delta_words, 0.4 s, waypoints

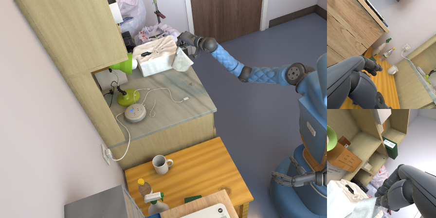R -80 919 1297, -50 72 49, -52 -69 50, 0, tips 16 41 124, 24 52 125, 6 52 125, -13 48 121. L 343 1209 621, -57 13 81, 80 -12 58, 96, tips 17 13 122, 29 -106 124, 6 -107 125, -18 -107 121. Camera 1914, -14 74 66, 98 19 0

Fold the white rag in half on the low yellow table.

R left 4 up 1 away 10 cw 2 tipleft 1t504524490i499485494m500494496r500500500 L left 1 tipaway 0
